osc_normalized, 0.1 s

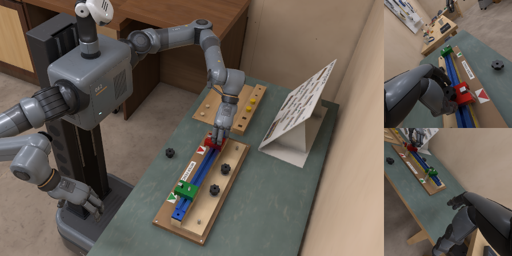R 339 -420 183, 0 0 -100, 91 42 0, 96, tips 17 -13 122, 29 106 123, 6 107 125, -18 107 121. L 520 131 114, 0 1 -100, -28 96 1, 44, tips 17 -16 123, 26 -77 124, 6 -77 124, -13 -40 64. Camera 907 -858 1179, -32 64 -70, 86 50 6

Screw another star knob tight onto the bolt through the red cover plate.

[-0.001, -0.001, 0.000, 0.000, 0.000, -0.001, -1.00, 0.000, 0.000, 0.000, 0.000, 0.000, 0.000, 0.000, 0.000, 0.000, 0.000, 0.000, 0.000, 0.000, -0.006, 0.002, -0.001, -0.004, 0.275, 0.09, 0.000, 0.000, 0.000, 0.000, 0.000, 0.000, 0.000, 0.000, 0.000, 0.001, 0.001, 0.006]
